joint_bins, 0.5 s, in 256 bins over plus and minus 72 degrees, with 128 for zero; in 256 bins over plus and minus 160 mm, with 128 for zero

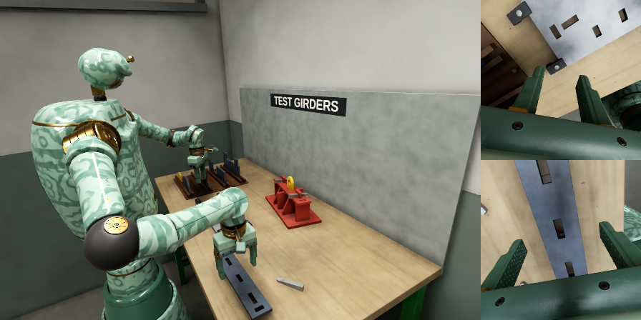R joints 25 68 -40 111 -145 99 85, 364 -385 916, 0 1 -100, -99 -15 0, 90. L joints 55 39 -65 125 112 -131 88, 350 148 990, 1 -1 -100, -59 -81 0, 40. Torso joints 410. Base. Camera 238 -953 1440, 26 91 -32, 95 -30 -8

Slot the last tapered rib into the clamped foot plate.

128 128 128 128 128 128 128 209 108 154 149 143 127 132 74 93 128 128 128 128
